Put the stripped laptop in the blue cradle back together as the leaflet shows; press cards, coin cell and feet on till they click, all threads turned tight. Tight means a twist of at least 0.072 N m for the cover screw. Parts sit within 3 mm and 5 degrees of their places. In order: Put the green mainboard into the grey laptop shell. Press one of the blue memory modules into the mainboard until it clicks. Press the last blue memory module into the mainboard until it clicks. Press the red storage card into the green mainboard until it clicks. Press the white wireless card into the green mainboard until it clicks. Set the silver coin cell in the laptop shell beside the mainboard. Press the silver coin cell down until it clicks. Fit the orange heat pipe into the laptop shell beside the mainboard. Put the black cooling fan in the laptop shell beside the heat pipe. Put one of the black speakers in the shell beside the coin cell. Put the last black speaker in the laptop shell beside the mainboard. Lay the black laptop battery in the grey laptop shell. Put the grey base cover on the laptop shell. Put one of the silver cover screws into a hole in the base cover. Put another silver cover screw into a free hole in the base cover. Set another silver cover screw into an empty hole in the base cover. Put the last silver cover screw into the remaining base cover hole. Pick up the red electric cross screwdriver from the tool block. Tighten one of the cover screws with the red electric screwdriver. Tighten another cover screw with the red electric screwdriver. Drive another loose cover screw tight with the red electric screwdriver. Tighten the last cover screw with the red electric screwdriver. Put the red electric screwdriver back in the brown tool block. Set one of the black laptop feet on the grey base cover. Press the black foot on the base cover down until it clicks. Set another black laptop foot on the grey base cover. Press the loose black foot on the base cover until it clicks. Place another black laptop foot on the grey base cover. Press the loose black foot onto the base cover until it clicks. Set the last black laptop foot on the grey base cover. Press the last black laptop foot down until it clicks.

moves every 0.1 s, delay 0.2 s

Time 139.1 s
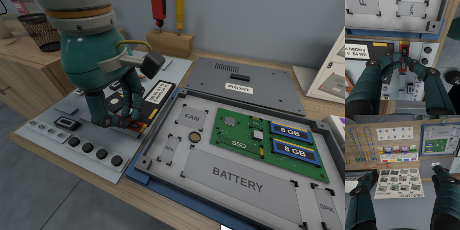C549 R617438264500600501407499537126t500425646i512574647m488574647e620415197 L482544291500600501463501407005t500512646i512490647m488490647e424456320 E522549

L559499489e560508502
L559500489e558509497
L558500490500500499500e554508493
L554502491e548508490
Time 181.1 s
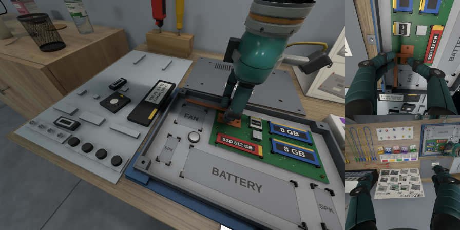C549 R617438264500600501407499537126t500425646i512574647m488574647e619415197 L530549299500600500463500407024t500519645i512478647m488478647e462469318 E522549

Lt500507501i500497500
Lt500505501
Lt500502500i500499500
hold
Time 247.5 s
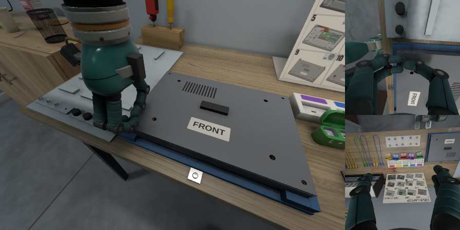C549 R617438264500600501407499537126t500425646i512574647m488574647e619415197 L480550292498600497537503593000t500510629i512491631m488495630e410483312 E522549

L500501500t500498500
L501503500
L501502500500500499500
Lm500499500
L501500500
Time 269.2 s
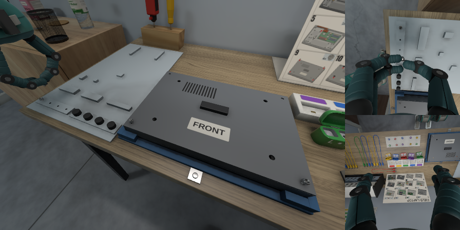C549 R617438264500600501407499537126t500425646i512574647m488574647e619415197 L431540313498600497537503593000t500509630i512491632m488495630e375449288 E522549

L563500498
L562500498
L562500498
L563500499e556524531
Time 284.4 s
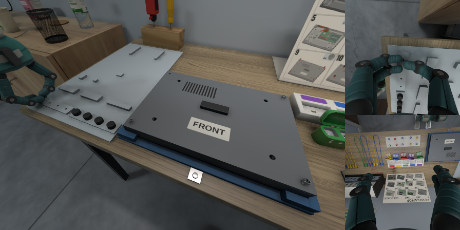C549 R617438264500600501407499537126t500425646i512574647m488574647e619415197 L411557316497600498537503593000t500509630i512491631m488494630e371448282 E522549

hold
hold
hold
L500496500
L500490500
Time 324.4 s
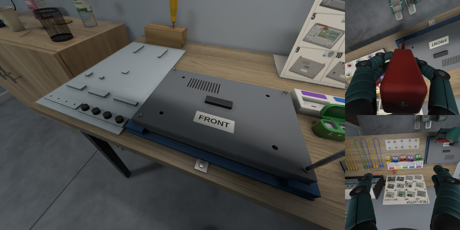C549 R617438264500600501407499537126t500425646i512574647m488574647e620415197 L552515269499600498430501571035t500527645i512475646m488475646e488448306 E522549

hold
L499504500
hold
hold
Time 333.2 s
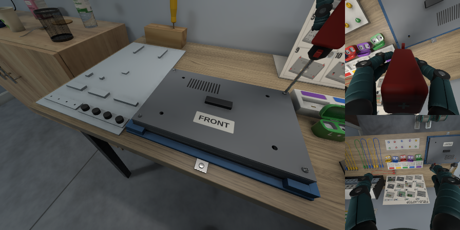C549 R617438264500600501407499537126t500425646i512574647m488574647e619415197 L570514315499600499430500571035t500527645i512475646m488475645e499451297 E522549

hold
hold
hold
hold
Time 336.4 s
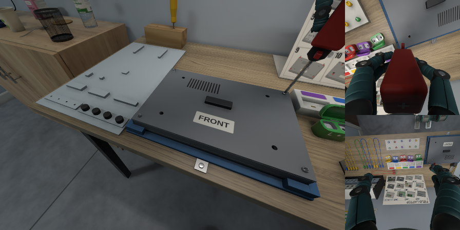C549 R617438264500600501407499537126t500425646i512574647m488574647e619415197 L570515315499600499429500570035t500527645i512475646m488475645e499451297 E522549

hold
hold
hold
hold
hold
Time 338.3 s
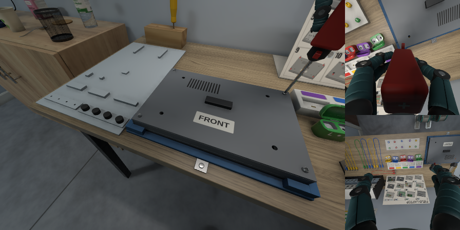C549 R617438264500600501407499537126t500425646i512574647m488574647e619415197 L570515315499600499430500571035t500527645i512475646m488475645e499451297 E522549

hold
L500503500500500500500
L500502500500498500500
hold
L500501500
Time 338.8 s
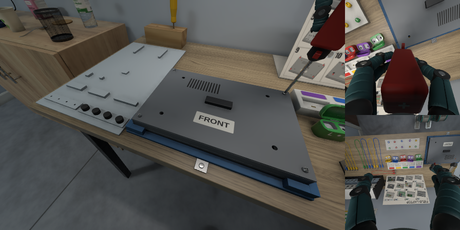C549 R617438264500600501407499537126t500425646i512574647m488574647e619415197 L570515315499600499429500571035t500527645i512475646m488475645e499451297 E522549

L500500500
L500499500
L500497500
L500495500
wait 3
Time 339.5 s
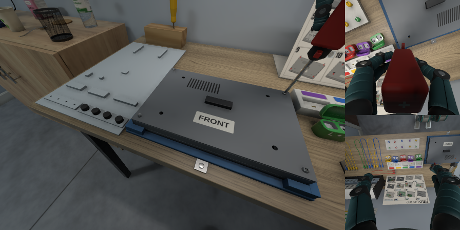C549 R617438264500600501407499537126t500425646i512574647m488574647e619415197 L570514315499600499428500570035t500527645i512475646m488475645e499451297 E522549

hold
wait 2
L500495499500501501500
L501491499500502501500
L501493500
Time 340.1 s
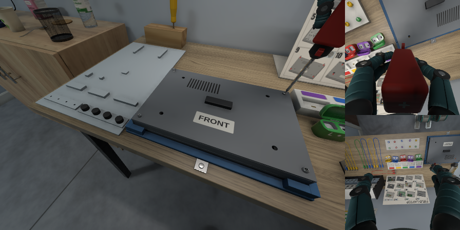C549 R617438264500600501407499537126t500425646i512574647m488574647e619415197 L570513315498600499429500570035t500527645i512475646m488475645e499450297 E522549

L500497500
hold
hold
hold
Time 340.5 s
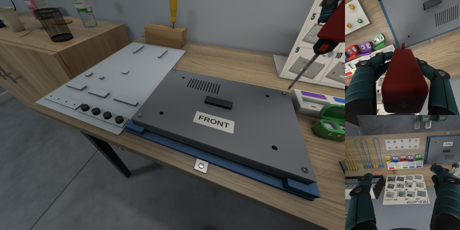C549 R617438264500600501407499537126t500425646i512574647m488574647e619415197 L570511315498600499430499571035t500527645i512475646m488475645e499450296 E522549

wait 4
L500499501
hold
hold
hold
L500504500500501500500
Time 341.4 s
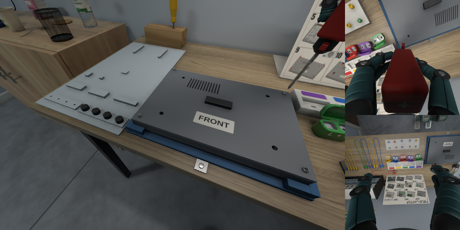C549 R617438264500600501407499537126t500425646i512574647m488574647e619415197 L570511315498600499430499571035t500527645i512475646m488475645e500449296 E522549

L501507500
L500505500
L500501499
hold
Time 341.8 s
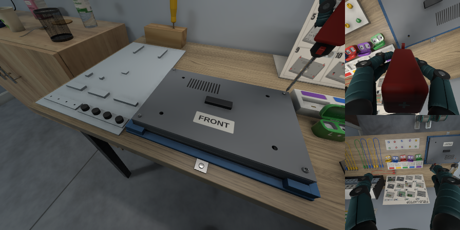C549 R617438264500600501407499537126t500425646i512574647m488574647e619415197 L570513315498600499430499572035t500527645i512475646m488475645e500451296 E522549

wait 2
L500500500
L500502500
L500504500
L500505500
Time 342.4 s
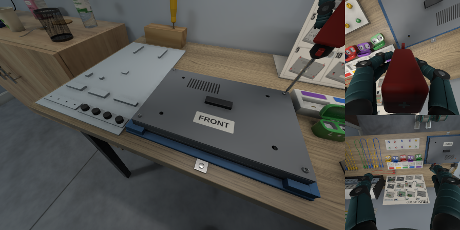C549 R617438264500600501407499537126t500425646i512574647m488574647e619415197 L570514315498600499430499572035t500527645i512475646m488475645e500451296 E522549

L500504500
L499505499
hold
L500504500
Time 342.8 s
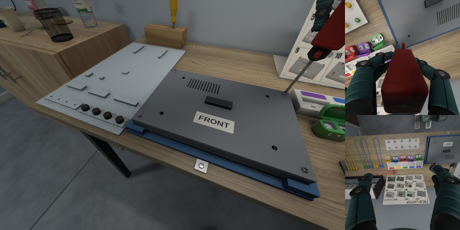C549 R617438264500600501407499537126t500425646i512574647m488574647e619415197 L570515315498600499430499572035t500527645i512475646m488475645e500452296 E522549

hold
hold
hold
hold
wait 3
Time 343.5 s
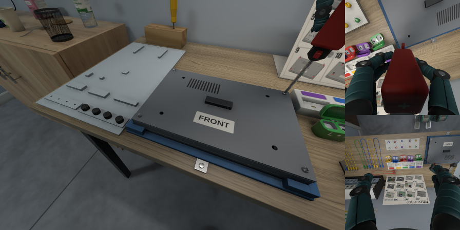C549 R617438264500600501407499537126t500425646i512574647m488574647e619415197 L570515315498600499430499571035t500527645i512475646m488475645e500452296 E522549

hold
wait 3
Lt500455475i500539480m500537482
hold
hold
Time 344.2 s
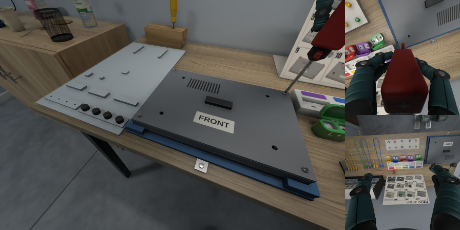C549 R617438264500600501407499537126t500425646i512574647m488574647e619415197 L570515315498600499429499571035t500527645i512475646m488475645e500452296 E522549

hold
hold
hold
hold
hold
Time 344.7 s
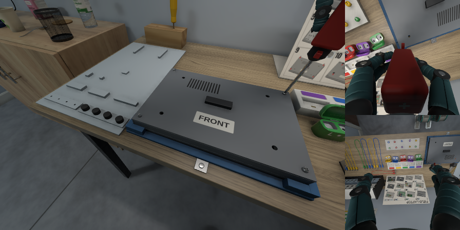C549 R617438264500600501407499537126t500425646i512574647m488574647e619415197 L570515315498600499429499570035t500527645i512475646m488475645e500452296 E522549

L500502499500498500500
L500501500501495500500
hold
L500501500500499500500
L500499500
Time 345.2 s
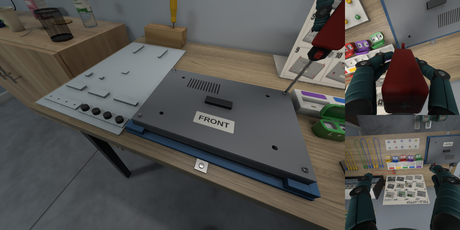C549 R617438264500600501407499537126t500425646i512574647m488574647e619415197 L570515315498600500426499567035t500527645i512475646m488475645e500451296 E522549

L500498500
L500496500
L500495500
L500496500
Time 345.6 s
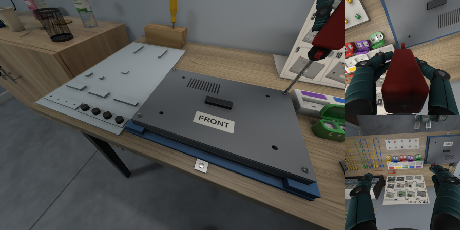C549 R617438264500600501407499537126t500425646i512574647m488574647e619415197 L570514315498600499426499567035t500527645i512475646m488475645e500451296 E522549

hold
hold
hold
L498490500
L494481502
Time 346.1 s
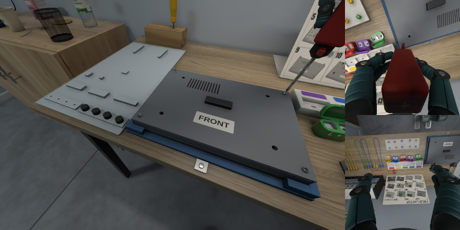C549 R617438264500600501407499537126t500425646i512574647m488574647e619415197 L570513315498600499426499567035t500527645i512475646m488475645e500451296 E522549

L479478509500501500500
L463483515
L451490520499501500500
L446496522
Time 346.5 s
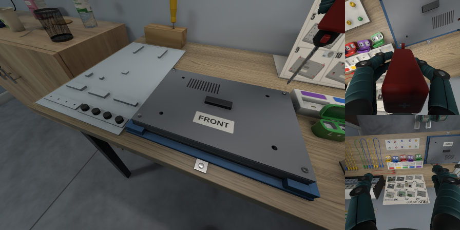C549 R617438264500600501407499537126t500425646i512574647m488574647e619415197 L566507316498600500426499567035t500527645i512475646m488475645e495446300 E522549

L445498522500502501500
L445499522
L445500522499502500500
L445499522
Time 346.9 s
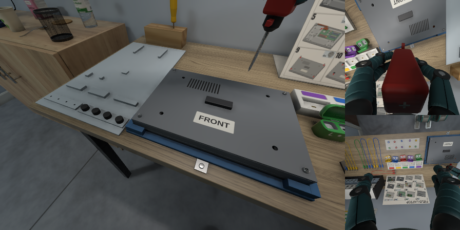C549 R617438264500600501407499537126t500425646i512574647m488574647e619415197 L544505325498600500427499569035t500527645i512475646m488475645e472441314 E522549

L445499522500501501500
L447500521500501501500
L451503519
L458507517500501500500
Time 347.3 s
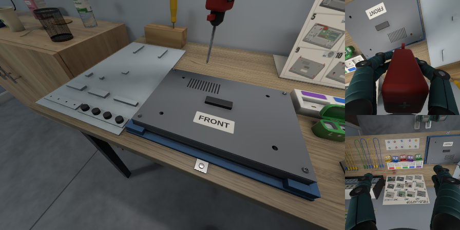C549 R617438264500600501407499537126t500425646i512574647m488574647e619415197 L517505336498600500429499570035t500527645i512475646m488475645e443440320 E522549

L473511511
L489512505500501501500
L498508501
L500502500
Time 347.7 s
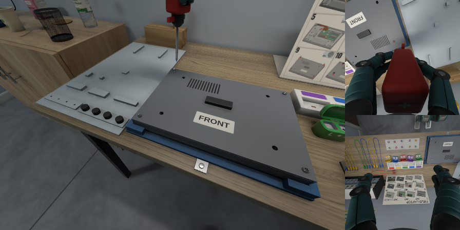C549 R617438264500600501407499537126t500425646i512574647m488574647e620415197 L501509342498600500430499571035t500527645i512475646m488475645e433442320 E522549

hold
hold
hold
hold
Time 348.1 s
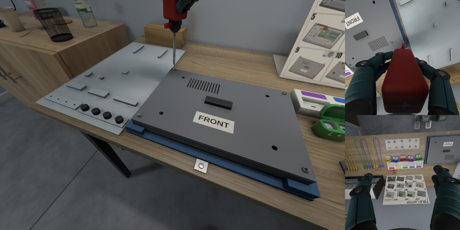C549 R617438264500600501407499537126t500425646i512574647m488574647e619415197 L501510342497600500430498572035t500527645i512475646m488475645e432442320 E522549

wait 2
L500504500
L500508500
L500506499
hold
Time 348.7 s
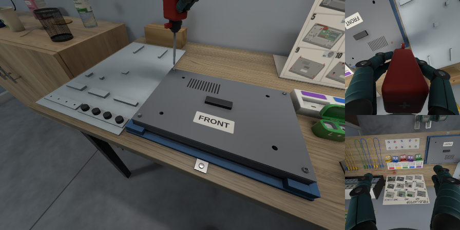C549 R617438264500600501407499537126t500425646i512574647m488574647e619415197 L501511343497600500430498572035t500527645i512475646m488475645e433443320 E522549

hold
L500499500
hold
hold
L500499501
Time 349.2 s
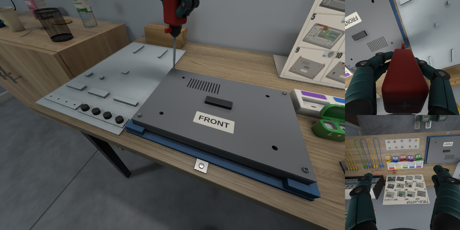C549 R617438264500600501407499537126t500425646i512574647m488574647e619415197 L501513342497600500430498572035t500527645i512475646m488475645e433443320 E522549

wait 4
L500500500
L500502500
L500504500
L500504500
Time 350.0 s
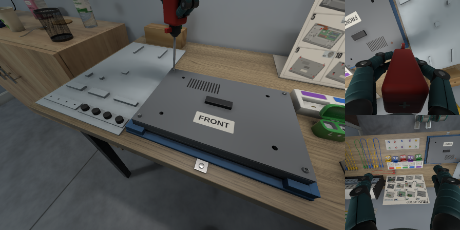C549 R617438264500600501407499537126t500425646i512574647m488574647e619415197 L501513343497600500430498572035t500527645i512475646m488475645e433444320 E522549

L500505500
L499505500
L499505500500499500500
hold
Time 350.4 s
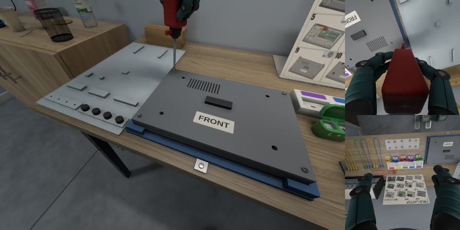C549 R617438264500600501407499537126t500425646i512574647m488574647e619415197 L501514343497600500430498572035t500527645i512475646m488475645e433444321 E522549

L499504500
hold
hold
L499503500
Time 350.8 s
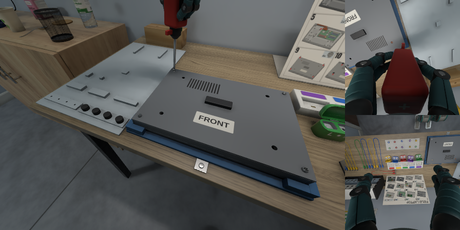C549 R617438264500600501407499537126t500425646i512574647m488574647e619415197 L501514343498600500430498571035t500527645i512475646m488475645e433444321 E522549

hold
hold
hold
hold
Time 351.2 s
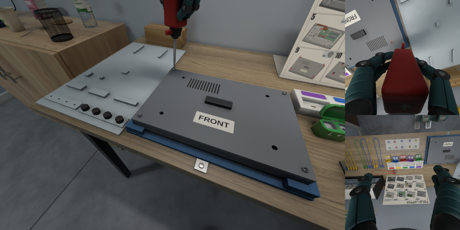C549 R617438264500600501407499537126t500425646i512574647m488574647e619415197 L501514343498600500430498571035t500527645i512475646m488475645e433444321 E522549

L499504500
hold
hold
hold
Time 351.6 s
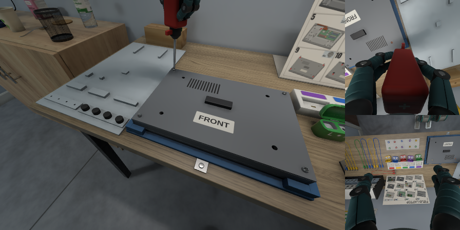C549 R617438264500600501407499537126t500425646i512574647m488574647e619415197 L501514343498600500430498571035t500527645i512475646m488475645e433444321 E522549

hold
hold
hold
hold
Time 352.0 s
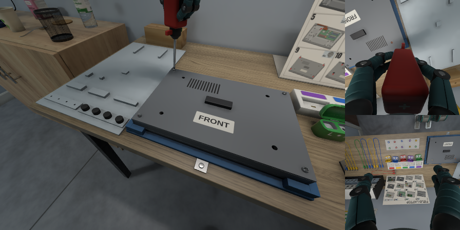C549 R617438264500600501407499537126t500425646i512574647m488574647e619415197 L501514343498600500430498571035t500527645i512475646m488475645e433444321 E522549

hold
hold
hold
L499504500
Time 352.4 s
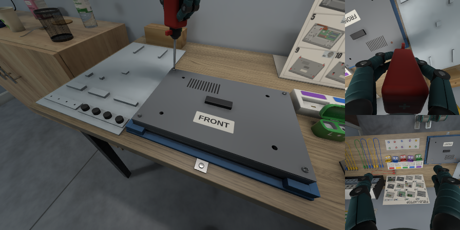C549 R617438264500600501407499537126t500425646i512574647m488574647e619415197 L501514343498600500430498571035t500527645i512475646m488475645e433444321 E522549

hold
hold
hold
hold
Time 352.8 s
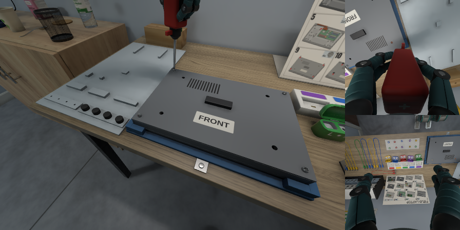C549 R617438264500600501407499537126t500425646i512574647m488574647e619415197 L501514343498600500430498571035t500527645i512475646m488475645e433444321 E522549

hold
L499504500
hold
hold
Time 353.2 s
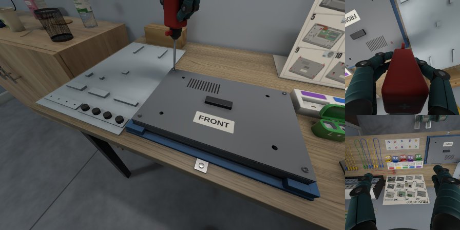C549 R617438264500600501407499537126t500425646i512574647m488574647e619415197 L501514343498600500430498571035t500527645i512475646m488475645e433444321 E522549

hold
hold
L499504500
hold
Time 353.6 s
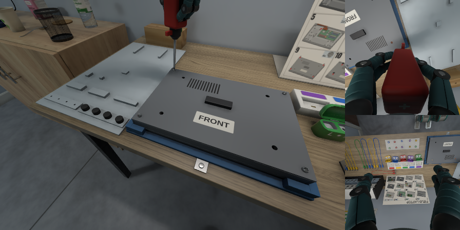C549 R617438264500600501407499537126t500425646i512574647m488574647e619415197 L501514343498600500430498571035t500527645i512475646m488475645e433444321 E522549

hold
hold
L499504500
hold
